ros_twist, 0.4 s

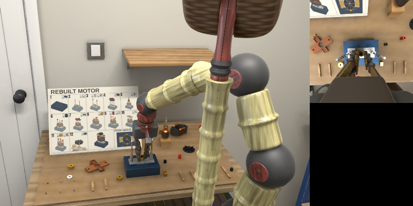R 519 101 89, 28 -7 -96, -21 -98 1, 15. Base. Camera -439 520 766, 83 -40 -39, -42 -91 5

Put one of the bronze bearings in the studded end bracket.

twist: {linear: {x: 0.009, y: -0.001, z: -0.010}, angular: {x: 0.05, y: 0.21, z: 0.00}}
gripper: {position: 0.009}
cmd_vel: {linear: {x: 0.000, y: 0.000}, angular: {z: 0.000}}
